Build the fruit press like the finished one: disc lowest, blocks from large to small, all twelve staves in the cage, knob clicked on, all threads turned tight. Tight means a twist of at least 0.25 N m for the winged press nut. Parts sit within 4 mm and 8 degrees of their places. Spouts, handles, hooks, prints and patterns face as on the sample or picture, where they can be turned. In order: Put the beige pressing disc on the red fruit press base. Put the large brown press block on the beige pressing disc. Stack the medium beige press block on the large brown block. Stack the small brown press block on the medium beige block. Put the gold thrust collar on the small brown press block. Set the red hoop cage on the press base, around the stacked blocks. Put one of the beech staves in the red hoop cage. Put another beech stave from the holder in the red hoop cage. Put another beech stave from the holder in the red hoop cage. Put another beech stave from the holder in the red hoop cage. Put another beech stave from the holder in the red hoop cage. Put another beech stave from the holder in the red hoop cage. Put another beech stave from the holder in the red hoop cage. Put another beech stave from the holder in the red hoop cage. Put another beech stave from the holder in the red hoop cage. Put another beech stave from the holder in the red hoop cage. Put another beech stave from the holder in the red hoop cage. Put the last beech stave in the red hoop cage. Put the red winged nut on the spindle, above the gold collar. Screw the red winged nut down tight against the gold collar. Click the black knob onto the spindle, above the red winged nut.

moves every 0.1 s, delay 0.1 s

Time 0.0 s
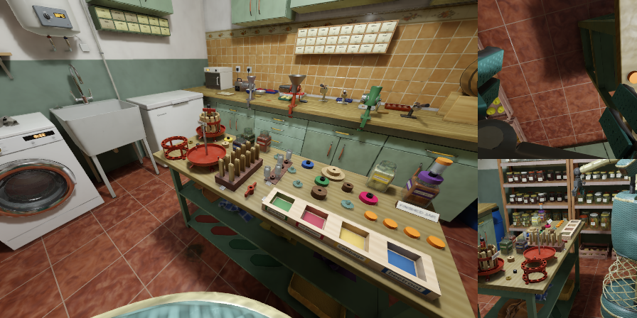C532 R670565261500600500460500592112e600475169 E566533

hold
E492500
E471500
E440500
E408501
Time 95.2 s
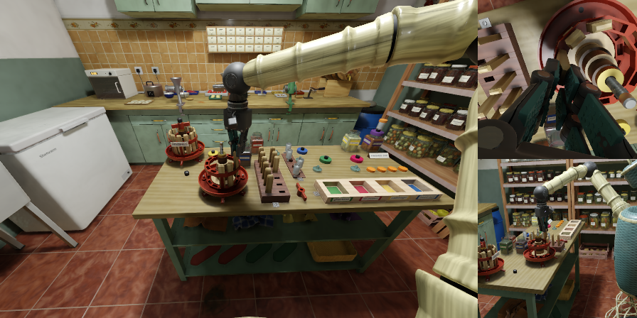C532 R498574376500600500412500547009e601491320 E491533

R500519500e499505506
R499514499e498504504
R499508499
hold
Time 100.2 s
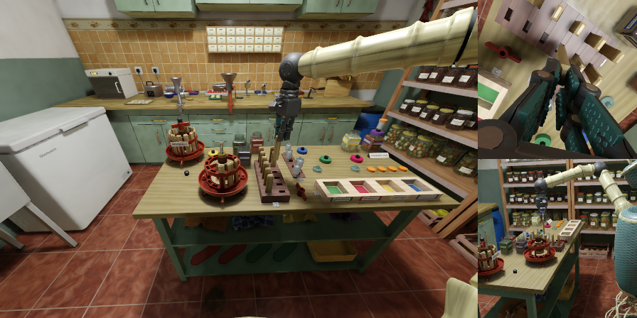C532 R541566393500600501465500594009e622493305 E491533

R481485496500481500500e494500507
R478488496499481500500e493501509
R476491496499481500500e490501510
R475495495500481500500e490501510
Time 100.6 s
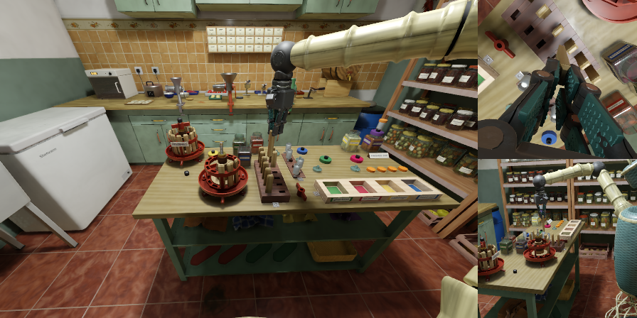C532 R533559392500600500439500580009e619492307 E491533

R474497494500481500500
R475498494500481500500
R475499495500481501500
R475499495500481501500e491503511
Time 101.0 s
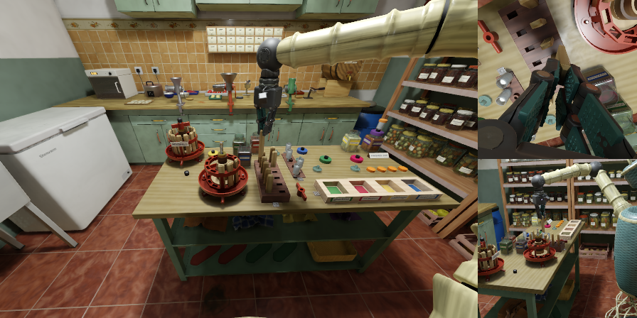C532 R522558389501600500419500559009e614492312 E491533

R475499494500481500500e490504512
R475499494500481500500
R475498495500481500500
R475498495500481500500
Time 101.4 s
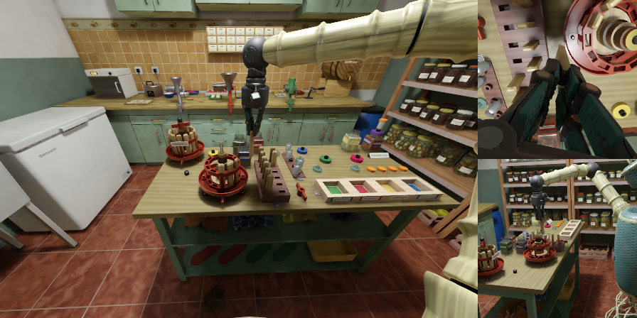C532 R511557387500600501406500533009e609493316 E491533

R475499495500481500500e487503513
R475499494500482500500
R480502495499485501500
R485504497499488501500
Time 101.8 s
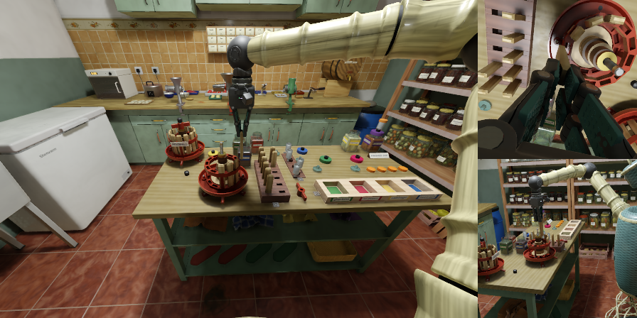C532 R500557385501600501400501506009e603493321 E491533

R493503499500493500500
hold
R500499499
hold
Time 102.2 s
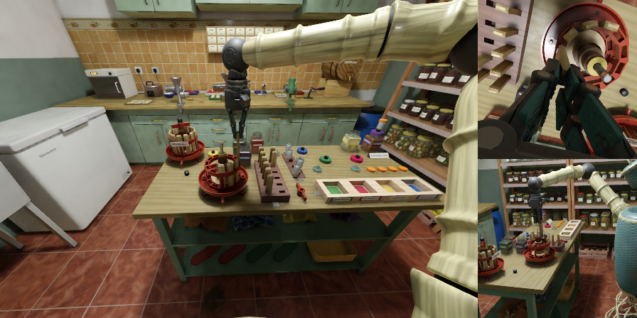C532 R498558384501600500400501497009e601494323 E491533

R500501500
R500506500
R500511500
R500516500e503507505
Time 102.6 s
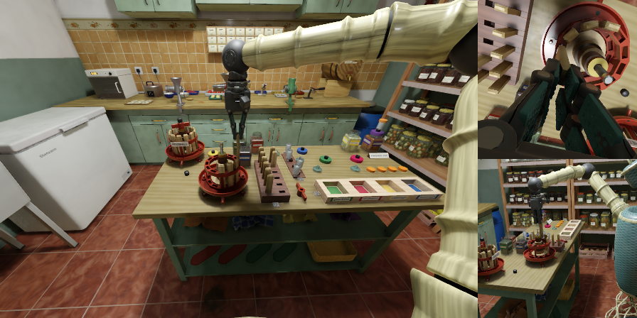C532 R498560384501600500400501497009e601494323 E491533

R499519500
R500527500
R500533500e503510508
R500532500e503511509
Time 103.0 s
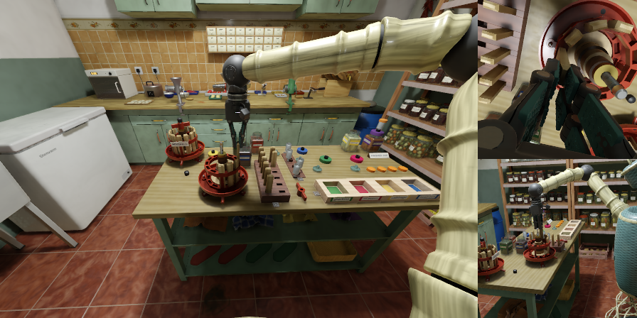C532 R498570385501600500400501497009e601497326 E491533

R500526500e502509507
R499520499
R499515500
R500508500
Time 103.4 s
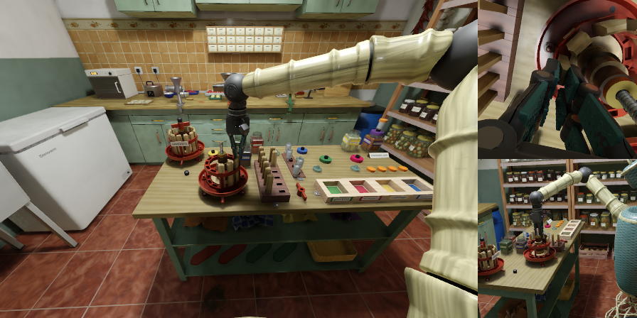C532 R498581385500600500400501497009e602500329 E491533

hold
hold
hold
R499501500500500500515
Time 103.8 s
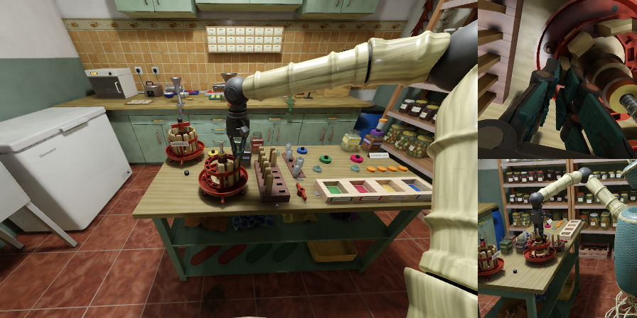C532 R498582385500600500400500497009e602501329 E491533

hold
hold
hold
R500494499
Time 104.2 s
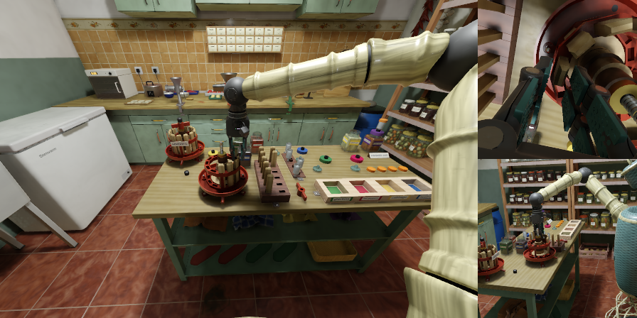C532 R498582385500600500400500497024e602501329 E491533

R500485499
R501476499500497500500
R502472498500492500500e506497495
R504474496500487500500e509501496
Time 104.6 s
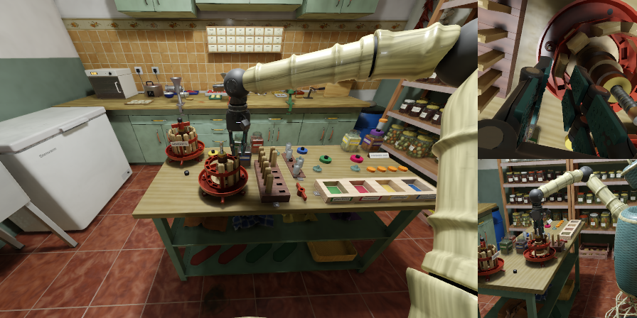C532 R498575384500600501400500494024e602499328 E491533

R507481494500484500500e511503496
R510487491500482500500e514505496
R512492489500481500500e517507496
R513498488499481500503
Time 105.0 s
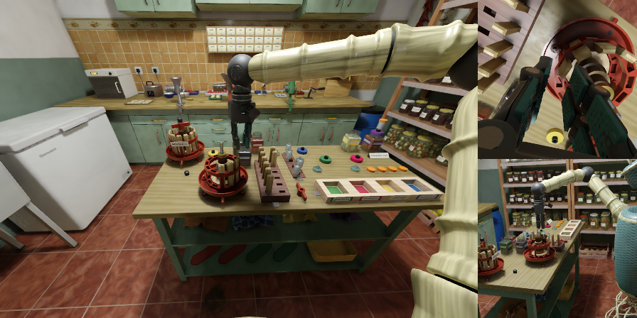C532 R502567381500600501405500469024e607500326 E491533

R513503488499481500503
R513506488500481500500
R513507489500482499500
R512508489500482499500e516513500
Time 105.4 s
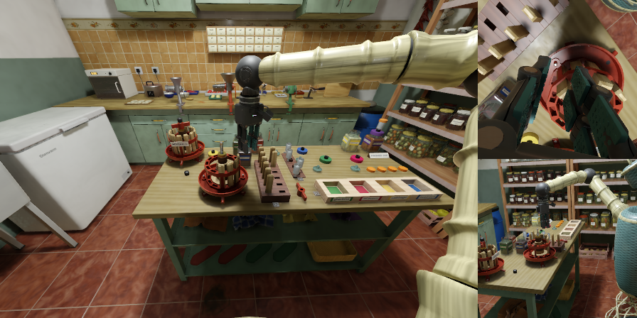C532 R507569376500600501417500444027e615504324 E491533

R512509489500481500500
R513509490500481500500
R512509489499481500500
R511509489499482500500
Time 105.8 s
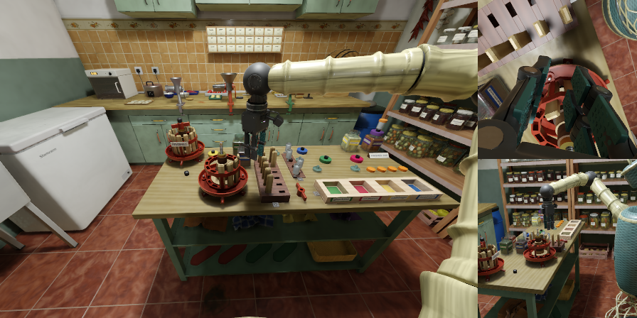C532 R513573371500600501437501423027e622510323 E491533

R511509489500482500500e516515498
R512509489500481500500e516516498
R512509490500481500500e515514497
R511510490500482500500e514513497
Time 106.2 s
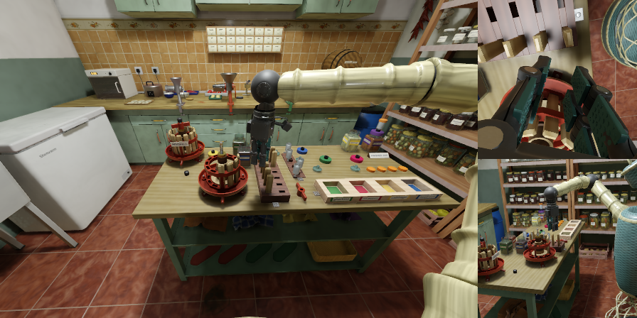C532 R518577367500600501461500408027e629516322 E491533

R510512490500482499500e512513498
R509514492500481499500
R507515494499481500500
R505517495499484500500
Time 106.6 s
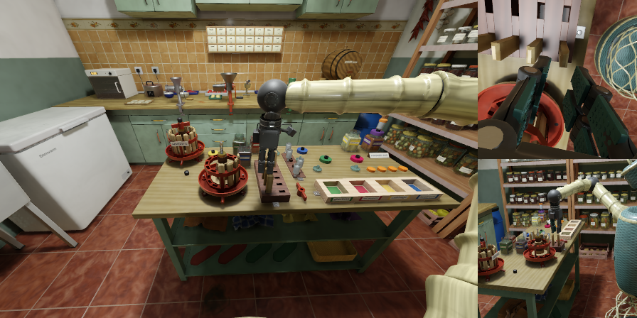C532 R523582363500600501489501401027e635521321 E491533

R503521497500489500500
R501520498500494500500
R500513499e502508504
R499507500500499500473
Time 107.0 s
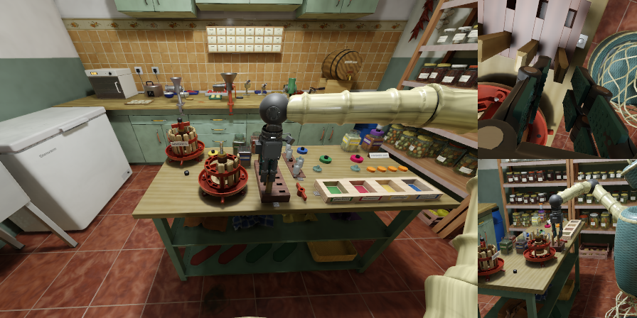C532 R524591362500600500503500400027e637526321 E491533

R499504500
hold
hold
hold
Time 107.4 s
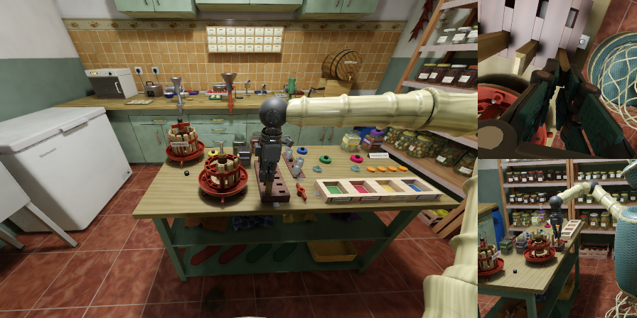C532 R524592362500600500504500400009e637527322 E491533

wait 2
R500492500
R500482500500501500500
R497471502500503500500
R494465505500507500500e492486498
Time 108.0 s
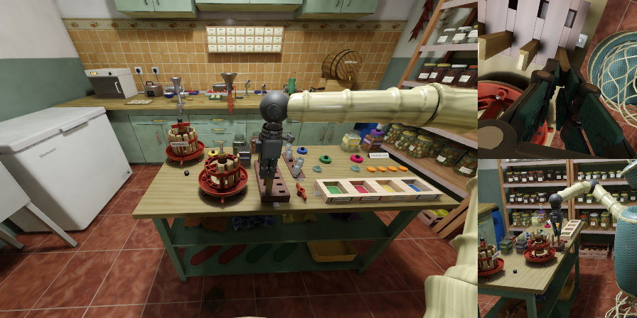C532 R524587362500600500503500400009e637526321 E491533

R488466511500512500500
R484470515500515500500
R482473517500517499500
R481472517500518499500e477480506
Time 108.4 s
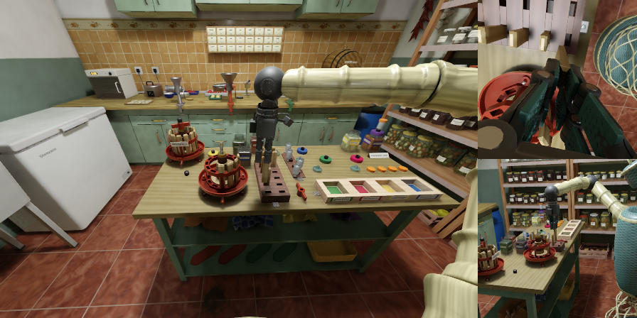C532 R518573367500600500484500401009e631518321 E491533

R481472518501518500500
R482472518501518500500
R481472517500517500500
R481472517500517500500e475483504
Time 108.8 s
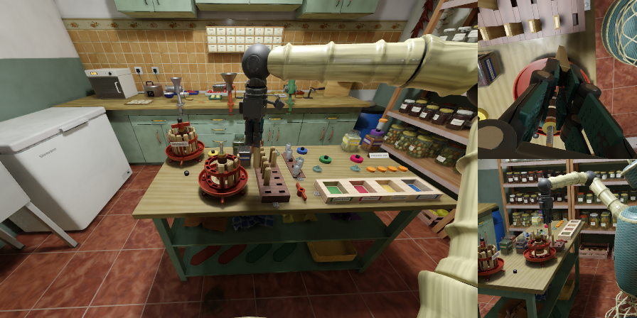C532 R511561375500600500458500409009e621509324 E491533

R481473518501518500500e475484503
R482473518501518500500e474483502
R481472517500517500500e473482502
R480476518500517500500e472484503
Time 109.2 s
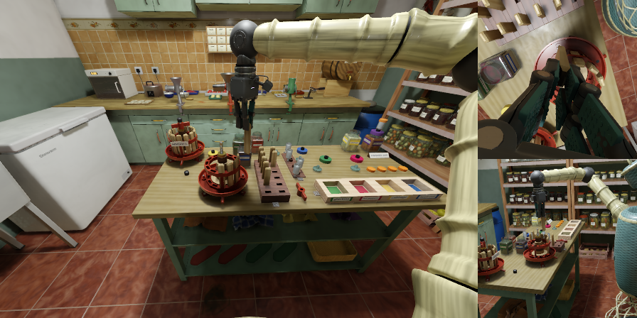C532 R503548383500600500435500424009e609501325 E491533

R479489519501518500500e473489505
R481505518501517500500
R487522513501513500500
R494533506500508500500
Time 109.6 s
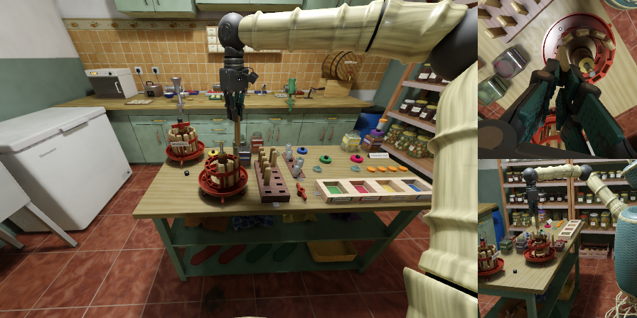C532 R494546390500600500418500443009e598496328 E491533

R499531501500504501500e503509506
R500522500e505508505
R500511499e503504503
R499504499e501501501
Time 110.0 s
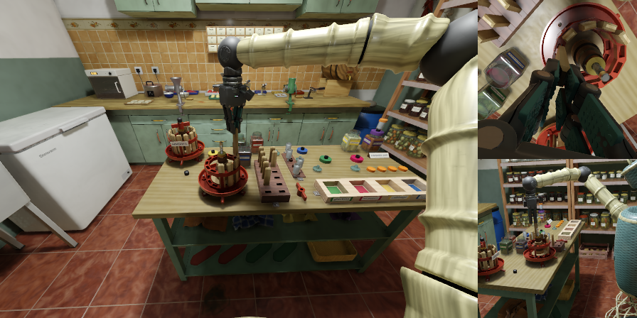C532 R493558391500600500415500447009e597499330 E491533

Re500501500
hold
R500500500
R500505500
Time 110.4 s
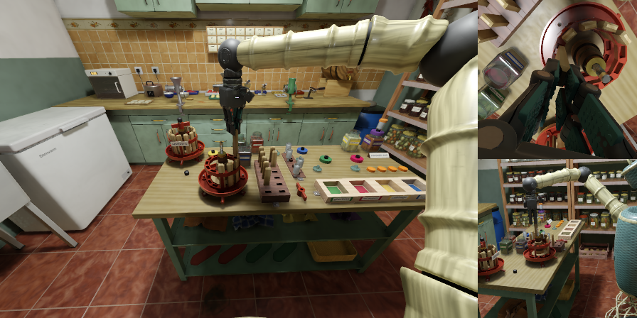C532 R493558391500600500415500447009e597499330 E491533

R500512500501500500500
R500516500
R500518500
R500526500e502509508
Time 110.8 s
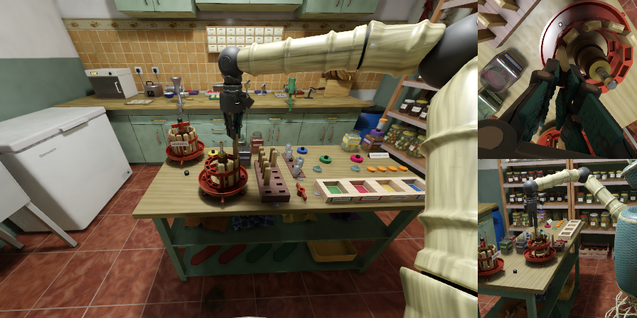C532 R493564391499600501415500447009e598500331 E491533

R500534500e503512510
R500533500e502511508
R500526499e501509506
R500519499e500507505
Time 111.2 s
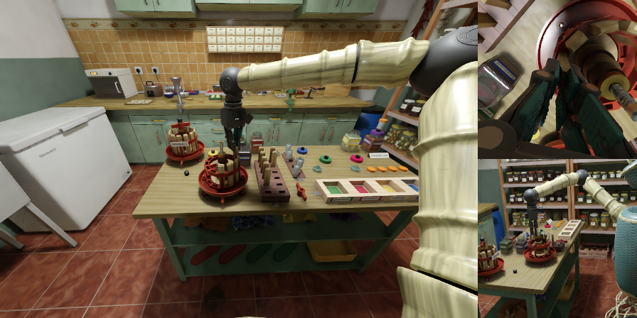C532 R494577391500600501415500447009e599504334 E491533

R500515500e500505504
R500508500
hold
hold
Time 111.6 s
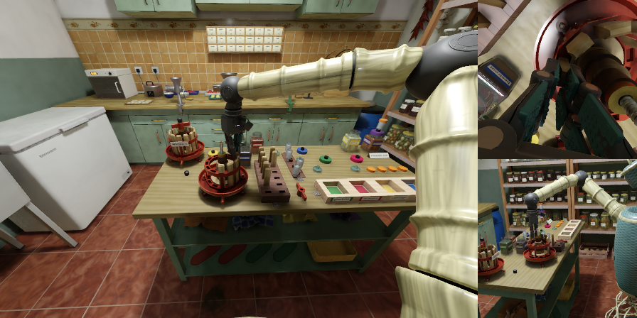C532 R494582391500600501415500447009e599506336 E491533

R499501500500500500515
hold
hold
hold
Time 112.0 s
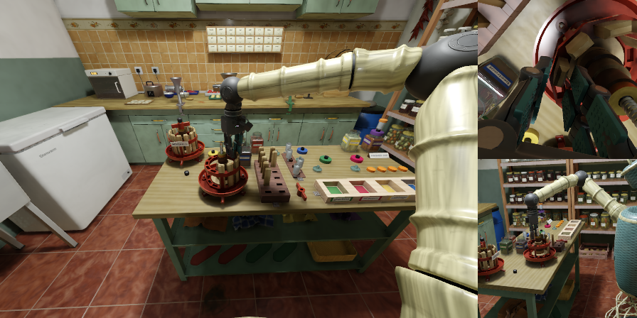C532 R493583391500600501415500447024e599506336 E491533

R500494499
R501485499500499500500
R503477498500495500500
R506474496500489499500e508498495
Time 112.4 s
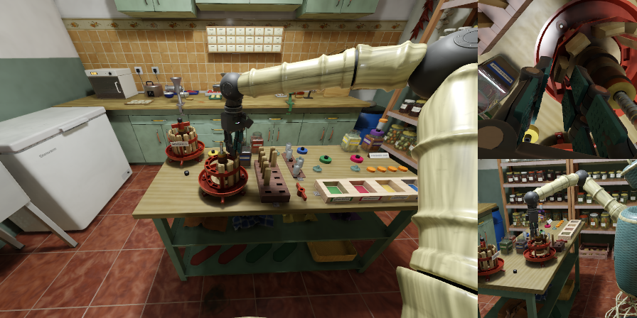C532 R494578391499600501416500446024e599505335 E491533

R511478493500484499500
R517486489500482500500
R521494486500481500503
R523501485499481500500
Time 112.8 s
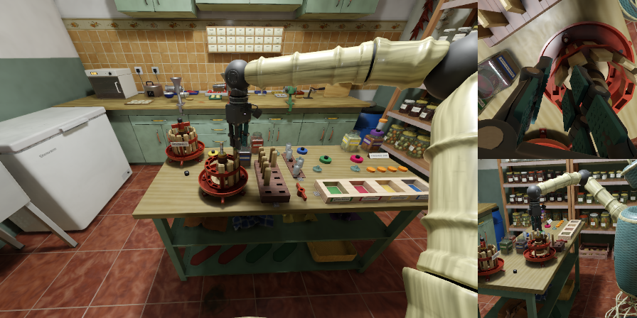C532 R500571387500600501431501427024e605505332 E491533

R522507486499481500500e526515495
R521510486500481500500e526517495
R522511486500481499500e525516494
R521511486499482499500
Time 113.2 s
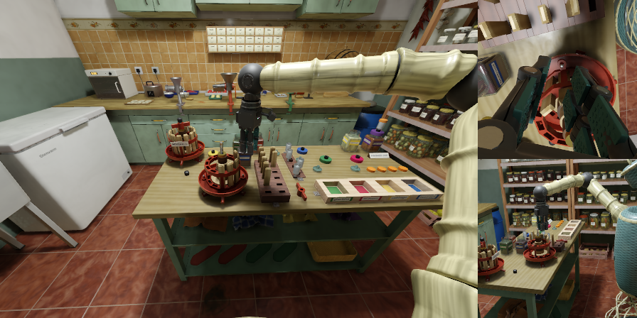C532 R509574381499600501455501411027e616511328 E491533

R522512486499482500500
R522512486500482500500
R520514487500481500500
R515518489500481499500e518518497
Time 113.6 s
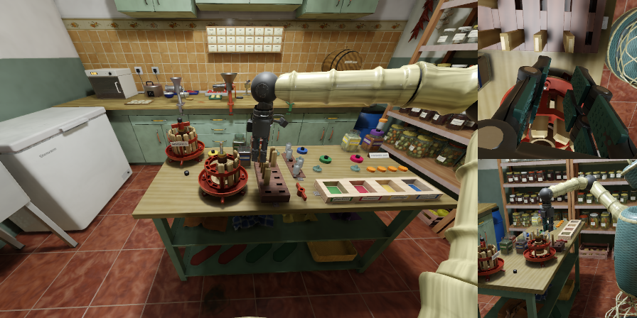C532 R519579375499600501481501402027e627517325 E491533

R511523493499484499500
R507525496499489500500
R503521497500494500500
R500515499
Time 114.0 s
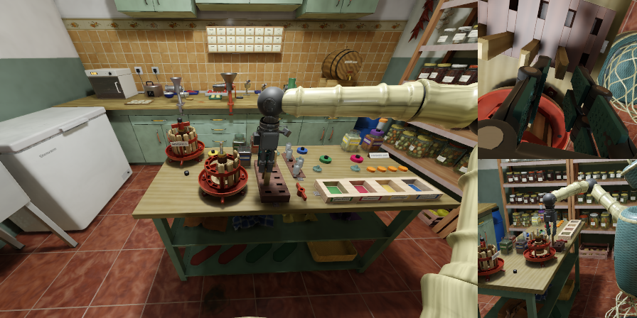C532 R523589372500600500502500400027e633524324 E491533

R499507500500500500473
R500503500
R499501500
hold
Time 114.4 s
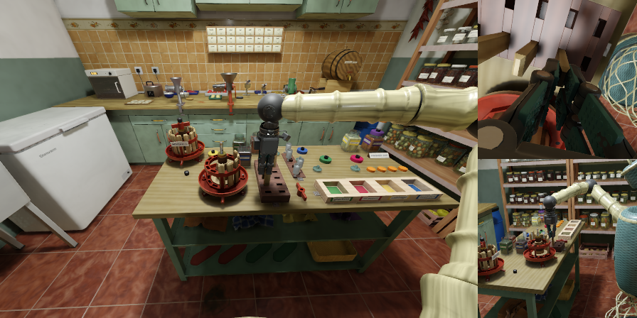C532 R524592372500600500503500400009e634526325 E491533

hold
hold
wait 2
R500492500
R499481500e500496497
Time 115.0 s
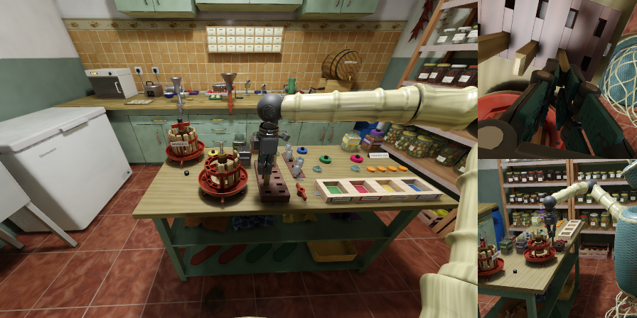C532 R523592372500600500503500400009e633525325 E491533

R498467500500501500500e497490496
R494458503500504500500e492484497
R484457509500508500500e481478502
R475460515500511499500e470475508
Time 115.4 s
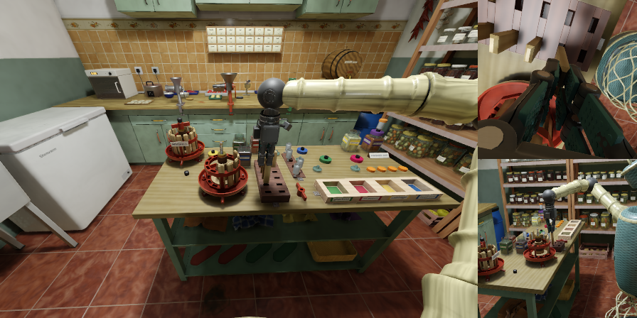C532 R522579373500600500501500400009e632521323 E491533

R470463519500512499500e466475510
R469463519500512500500e464476510
R469464519501512500500e464477508
R468464519501512500500e463478507
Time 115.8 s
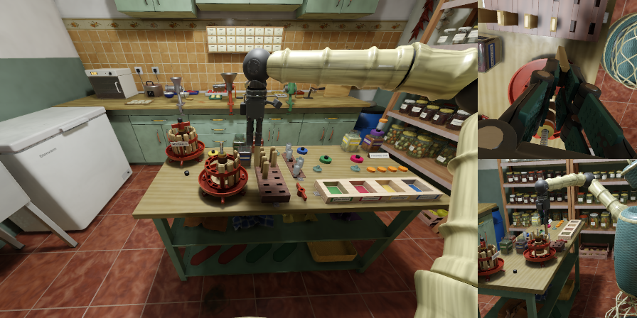C532 R511562380500600499483499401009e618511327 E491533

R467464519500512500500e461479507
R468467519500512500500e461481507
R467476521501512500500e460485508
R467491521501511500500e462491510
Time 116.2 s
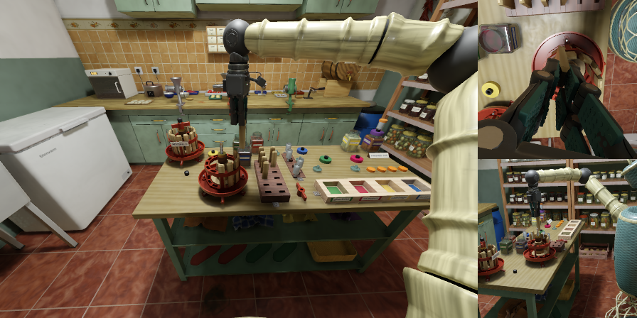C532 R497547389500600499466499406009e601501331 E491533

R476516515501509500500e477501511
R489535507501506500500e494508510
R498536502500503501500
R500525500500501501500
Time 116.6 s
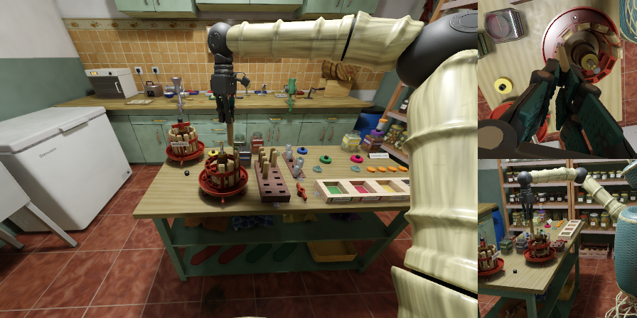C532 R487552395501600500453500412009e590501335 E491533

R500513499
hold
hold
hold
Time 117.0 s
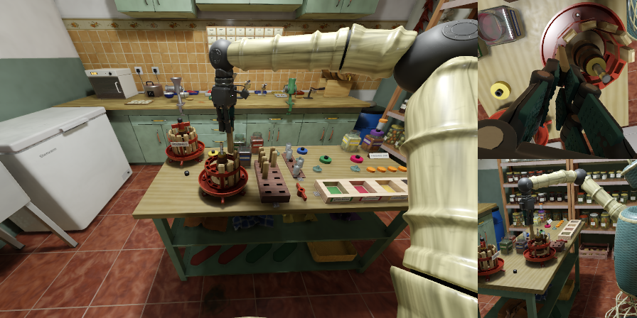C532 R487558395500600500452500412009e591503336 E491533

R500506499
R500512499
R500516500
R500518501e504509505
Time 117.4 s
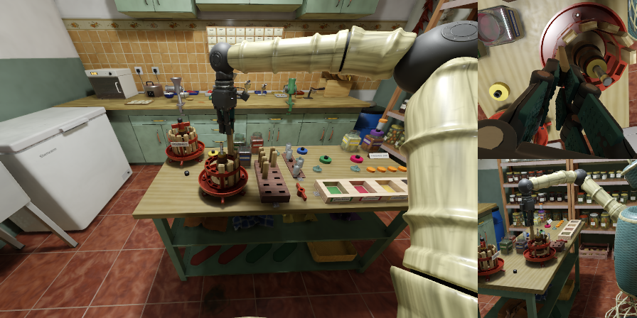C532 R487561395500600500452500412009e592503336 E491533

R500526500e505512507
R500534500e504512507
R500533500e503511506
R499526499e502509506
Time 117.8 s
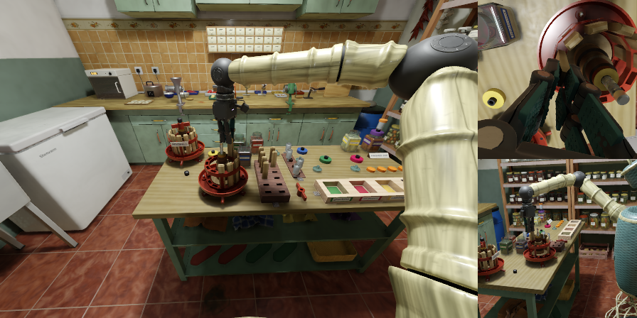C532 R487572396500600500452500412009e593507339 E491533

R499520499
R499515500
R499508500
hold
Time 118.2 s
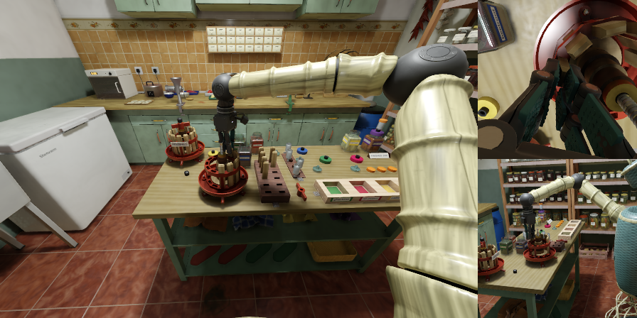C532 R487582395500600500452500412009e593511341 E491533

R500500499500500501500
hold
R500500500500500500515
hold
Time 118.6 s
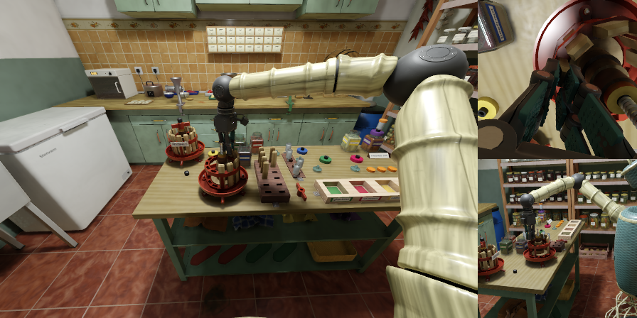C532 R487582395500600500452500412009e593511341 E491533

hold
hold
R500498499
R500490499
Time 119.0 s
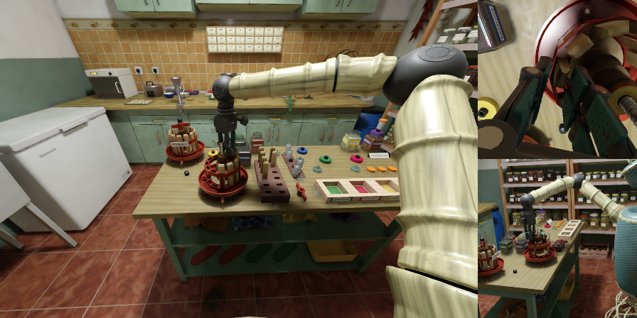C532 R487582395500600500452500412024e593511341 E491533

R503481499
R514474495500498500500
R525474491500496500500e525497486
R532485489500490500500e533505487
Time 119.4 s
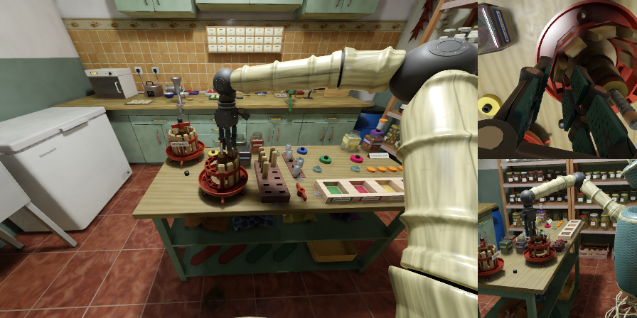C532 R489575394500600500453500411024e596508338 E491533

R535499488500484500503e535511489
R534507488500481500503e536514490
R534508488499481500500e534515490
R534509488499481499500e533516490
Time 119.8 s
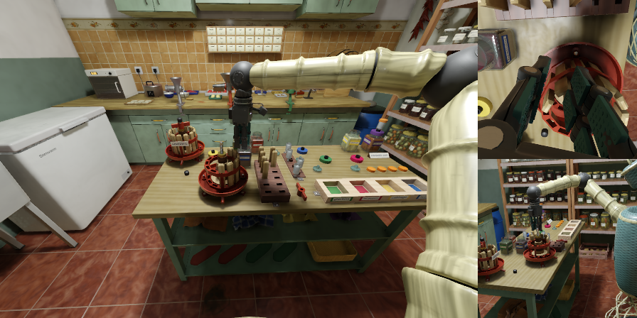C532 R504573389499600501473501404027e611512333 E491533

R534511488500482499500e533517489
R531518489500486500500e531518489
R527526491500490500500e526519491
R516531494500494499500e516517497
